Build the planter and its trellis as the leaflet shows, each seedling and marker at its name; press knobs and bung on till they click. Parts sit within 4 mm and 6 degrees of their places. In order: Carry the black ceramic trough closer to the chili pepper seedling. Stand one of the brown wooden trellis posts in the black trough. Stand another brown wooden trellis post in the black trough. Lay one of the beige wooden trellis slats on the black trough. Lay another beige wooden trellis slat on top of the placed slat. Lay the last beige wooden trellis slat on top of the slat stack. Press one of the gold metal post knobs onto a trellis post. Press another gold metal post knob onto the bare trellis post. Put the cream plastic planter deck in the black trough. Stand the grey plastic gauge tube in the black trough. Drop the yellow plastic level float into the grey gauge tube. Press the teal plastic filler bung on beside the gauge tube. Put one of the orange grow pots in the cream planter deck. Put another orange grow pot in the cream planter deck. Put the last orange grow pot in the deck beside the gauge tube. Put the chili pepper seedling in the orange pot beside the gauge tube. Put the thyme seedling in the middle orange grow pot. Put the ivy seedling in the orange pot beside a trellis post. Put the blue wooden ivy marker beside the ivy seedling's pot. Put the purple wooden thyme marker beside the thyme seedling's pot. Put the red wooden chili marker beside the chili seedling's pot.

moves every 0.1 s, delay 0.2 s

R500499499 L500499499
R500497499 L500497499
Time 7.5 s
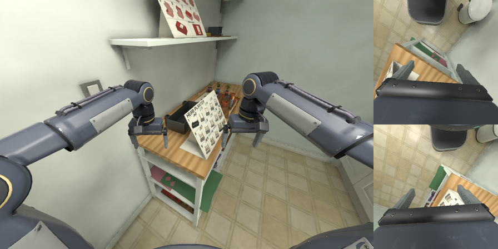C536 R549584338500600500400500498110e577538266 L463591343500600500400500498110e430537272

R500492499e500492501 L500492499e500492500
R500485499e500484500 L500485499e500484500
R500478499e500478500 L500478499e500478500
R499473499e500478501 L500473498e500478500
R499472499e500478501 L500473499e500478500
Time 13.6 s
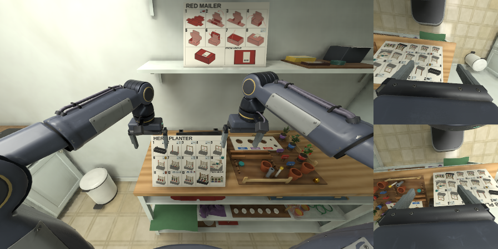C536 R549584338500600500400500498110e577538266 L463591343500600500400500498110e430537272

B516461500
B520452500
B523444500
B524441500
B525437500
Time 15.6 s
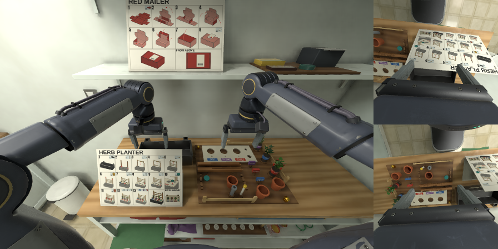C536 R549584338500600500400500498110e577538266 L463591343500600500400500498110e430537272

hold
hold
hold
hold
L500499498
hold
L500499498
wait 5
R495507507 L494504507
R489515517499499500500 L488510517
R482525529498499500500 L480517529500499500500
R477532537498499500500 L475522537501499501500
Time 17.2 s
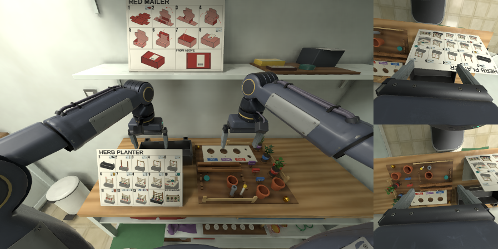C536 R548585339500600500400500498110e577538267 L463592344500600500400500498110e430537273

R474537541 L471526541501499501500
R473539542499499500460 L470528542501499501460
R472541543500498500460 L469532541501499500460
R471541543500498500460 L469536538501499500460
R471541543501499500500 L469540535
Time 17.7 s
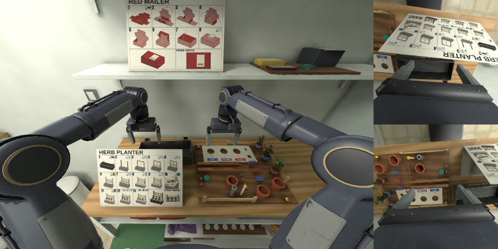C536 R535604360500600496400500496110e568545294 L448605364499600500400499496110e432543289

R472541542502499500500 L469541533501499500460
R473542541503499500460 L470542531501499500460
R473543542503500500460 L470544530501499500469
R473541539504500501473 L473542527502499500500
R475539536504500501500 L475538524
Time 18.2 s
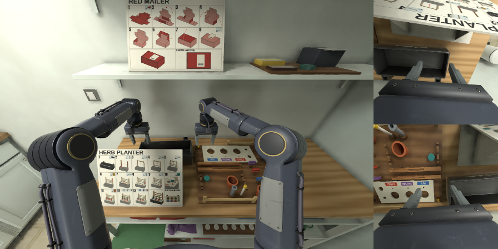C536 R522624380501600497400501494067e558556312 L434624381500600501400500495060e430553303

R479534531504500501500 L479533520502499500500
R483528526504500500500 L483527516502500500500
R488520518 L488519510502500500500
R492513511503500501500 L492512506
R497505505502500501500 L496505503
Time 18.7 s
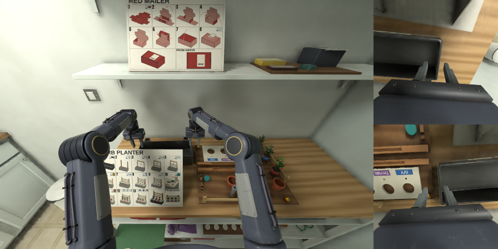C536 R510643397500600502400501494040e545574326 L421644393500600503400500494040e427566314

hold
hold
hold
hold
hold
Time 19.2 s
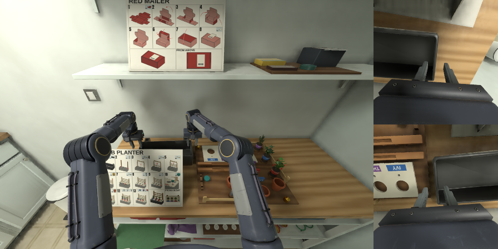C536 R507647401500600504400500494040e542578328 L419647395500600504400500494040e426569316

R501498498 L502499499
hold
L502498499
hold
hold
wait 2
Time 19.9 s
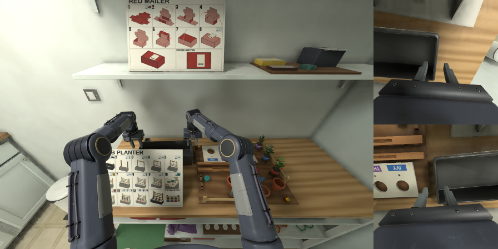C536 R508647401500600504400500494040e542578328 L419647395500600504400500494040e426569316

hold
R501508499 L501508499
R501518499 L500518499
R501526499 L500526500
R500528500 L500528501501500500500
R500526500 L500526500
R500522500 L500522500
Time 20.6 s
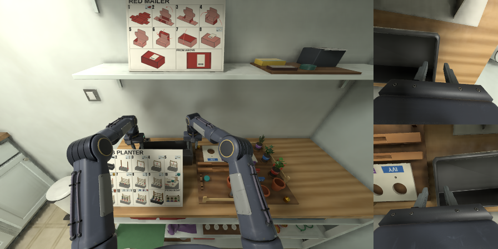C536 R508655401500600504400500494040e542580329 L419655395500600504400500494040e425571318

R501516499 L501515500
R501511499 L501510499
R501505499 L500505499
hold
hold
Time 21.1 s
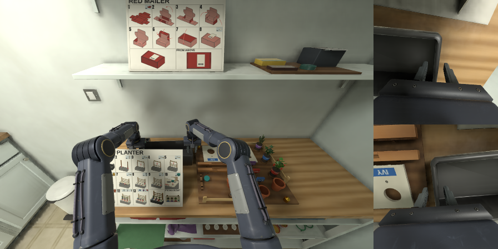C536 R507664401500600504400500494040e542584331 L419664396500600504400500494040e425575320

hold
R501499499501500500460 L501498499500500500460
hold
R501499499500500500500
hold
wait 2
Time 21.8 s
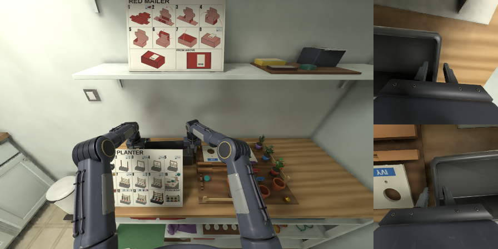C536 R507664401500600505400500494028e542584331 L419664396500600504400500494032e425576320

L499499498
hold
R503496498 L499497498
R503491498 L499492498
R503486498 L499487498
R503481498 L499482498
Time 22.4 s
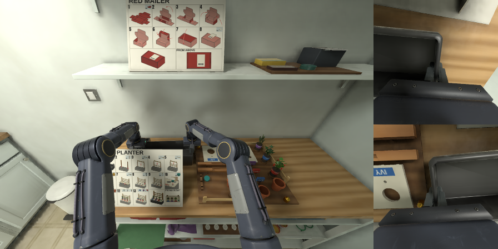C536 R507664401500600505400500494008e542584330 L419664396500600504400500494008e425575320

R503480500 L499481499
L499484499
L499485500
R502487500
hold
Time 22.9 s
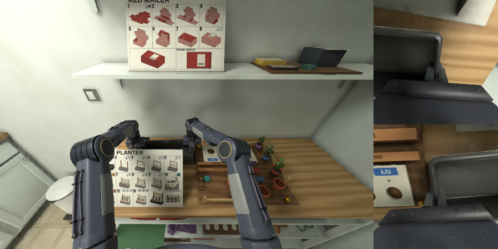C536 R507661400500600503400501494008e542583329 L420661394500600503400500494008e425574319

hold
R502481501 L499480500
R503469501 L499469500
R503459501 L499459500
R503456499 L499456499
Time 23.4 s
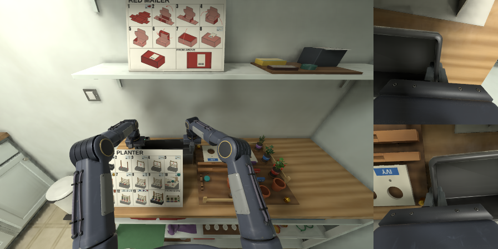C536 R507659400500600503400501494008e542582329 L420659394500600503400500494008e426573318

R504455499 L500455499
R507455498e505491496 L503455499
R511457495e508489495 L507457497
R515458493502501501500e510485492 L511457496502501501500
R518459490502502501500e511481489 L514458494
